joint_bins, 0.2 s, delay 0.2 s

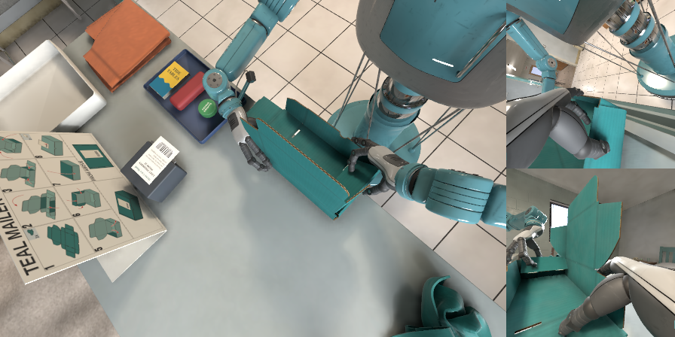R joints 30 26 -22 67 108 -66 -49, 484 -127 831, -23 74 -63, 71 57 41, 96, tips 26 -7 124, 22 108 123, 4 106 125. L joints 53 45 -67 112 83 -58 -74, 397 88 861, 34 -17 -93, 50 87 2, 76, tips 17 -13 124, 27 -137 104, 5 -72 124. Torso joints 310. Base. Camera 621 91 1463, -10 -32 -94, -71 69 -15

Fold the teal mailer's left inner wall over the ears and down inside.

128 128 128 128 128 128 128 255 130 127 128 128 128 128 128 128 128 115 138 131 137 118 152 119 168 128 128 128 127 130 130 128 131 128 128 128 128 128
